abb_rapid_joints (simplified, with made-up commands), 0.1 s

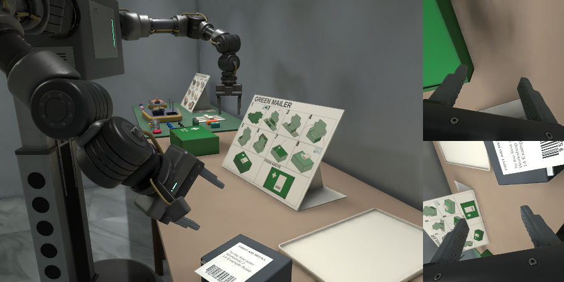R joints 73 80 -112 75 -10 42 -25, 490 -576 944, 52 57 -64, -52 -38 -76, 73. L joints 94 36 -114 94 -68 2 52, 540 299 952, 0 0 -100, 100 -8 0, 72. Torso joints 828. Base. Camera 533 -1097 1200, -5 96 -26, 100 5 -2
T_ROB_R: MoveAbsJ [73.1,80.4,-112.5,74.6,-10.2,42.1,-24.7], v10, fine, tool0;
T_ROB_R: g_MoveTo 73.3;
T_ROB_L: MoveAbsJ [94.0,36.1,-114.2,93.5,-68.1,1.8,52.4], v10, fine, tool0;
T_ROB_L: g_MoveTo 71.5;
Set_torso [827.6];
Set_base [0.0,0.0,0.0];

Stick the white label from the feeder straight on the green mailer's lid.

T_ROB_R: MoveAbsJ [68.3,76.8,-112.0,58.9,-6.2,53.6,-27.9], v800, fine, tool0;
T_ROB_R: g_MoveTo 70.3;
T_ROB_L: MoveAbsJ [94.0,36.0,-114.2,93.4,-68.1,1.9,52.3], v10, fine, tool0;
Set_base [0.2,0.0,0.0];
